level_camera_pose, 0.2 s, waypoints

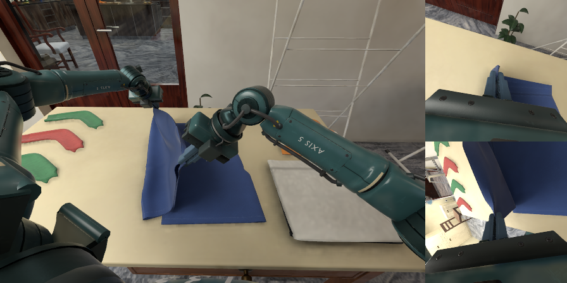R -64 318 310, -65 75 10, 76 65 0, 3. L -236 385 692, 4 78 63, 100 -5 0, 5. Base. Head 29 40. Camera 650, 0 64 76, 100 0 0
R484580328435575510576565500003 L441596423504578563600495500005 B500500500 E500500

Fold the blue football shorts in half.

R487580327436576510576565500000 L444596423503578563600497500002
